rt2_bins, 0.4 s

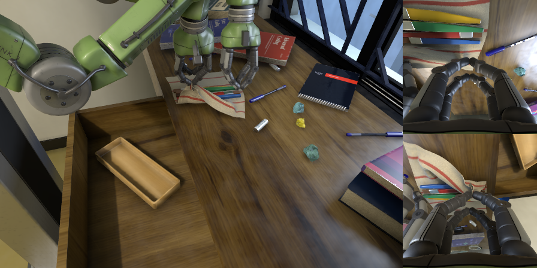R 428 -31 889, 4 25 -97, -99 15 0, 0, tips 18 -4 148, 18 12 148, -18 4 148, -18 -7 148. L 540 -76 877, -3 -19 -98, 99 -15 0, 0, tips 18 5 147, 18 -8 148, -18 -6 148, -18 6 148. Base. Camera 265 -617 1256, 22 69 -69, 95 -30 0

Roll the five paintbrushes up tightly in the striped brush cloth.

0 131 147 133 128 128 128 255 128 128 128 128 128 128 128 128 128 128 128 128 130 143 132 126 128 128 255 128 126 127 128 132 126 128 131 127 128 125 127 128 128 128
